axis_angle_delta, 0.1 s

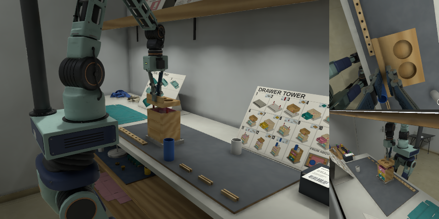R 396 146 236, 0 0 -100, 100 0 0, 11. Base. Camera -213 -849 466, 53 81 -24, 83 -55 -1

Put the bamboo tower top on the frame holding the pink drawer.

position: 0.0 -0.2 -0.7; rotation: -0.15 -0.99 -0.09 0.2; gripper: 0.0
base: 0.0 0.0 0.0
